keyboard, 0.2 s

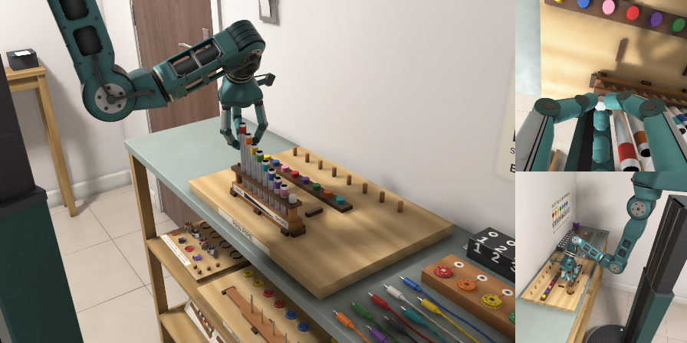R -51 427 1031, 1 100 1, 26 0 -97, 9, tips 0 -14 151, 11 6 151, -11 6 150. Base. Camera 573, -2 44 90, 100 5 0

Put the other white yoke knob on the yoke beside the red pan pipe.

> a8 f6 s5 q4 x9
